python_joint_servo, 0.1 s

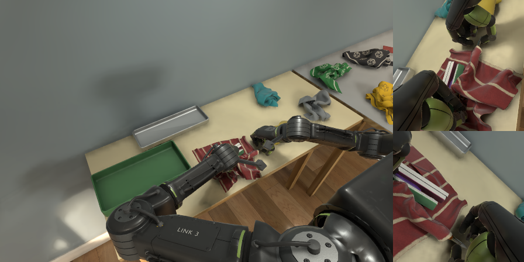R joints 28 29 -52 119 12 -90 55, 429 -98 783, -1 0 -100, 100 4 -1, 9, tips 17 30 106, 18 65 107, 6 43 75, -10 40 67, -21 39 60. L joints 68 43 -94 118 42 -52 43, 414 59 795, 0 0 -100, -71 71 0, 0, tips 14 -40 124, 17 -50 125, 6 -44 67, -10 -42 59, -22 -40 54. Torso joints 380. Base. Camera 53 390 1515, 59 -32 -74, -50 -87 -2
right.servo_j([0.497, 0.512, -0.903, 2.083, 0.209, -1.568, 0.958])
right.gripper.move(0.009)
right.move_thumb(0.017, 0.030, 0.106)
right.move_index(0.018, 0.065, 0.107)
right.move_middle(0.006, 0.043, 0.075)
right.move_ring(-0.010, 0.040, 0.067)
right.move_little(-0.021, 0.039, 0.060)
left.servo_j([1.184, 0.745, -1.639, 2.051, 0.735, -0.899, 0.743])
left.gripper.move(0.000)
left.move_thumb(0.014, -0.040, 0.124)
left.move_index(0.017, -0.050, 0.125)
left.move_middle(0.006, -0.044, 0.067)
left.move_ring(-0.010, -0.042, 0.059)
left.move_little(-0.022, -0.040, 0.054)
torso.move(0.380)
base.move(0.000, 0.000, 0.000)

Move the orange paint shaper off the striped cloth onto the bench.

right.servo_j([0.491, 0.513, -0.905, 2.074, 0.202, -1.553, 0.958])
right.move_thumb(0.018, 0.029, 0.106)
right.move_middle(0.006, 0.044, 0.074)
right.move_ring(-0.010, 0.040, 0.066)
left.servo_j([1.180, 0.745, -1.641, 2.049, 0.731, -0.897, 0.744])
left.move_thumb(0.015, -0.046, 0.122)
left.move_index(0.018, -0.045, 0.123)
left.move_ring(-0.011, -0.042, 0.059)
left.move_little(-0.021, -0.040, 0.055)
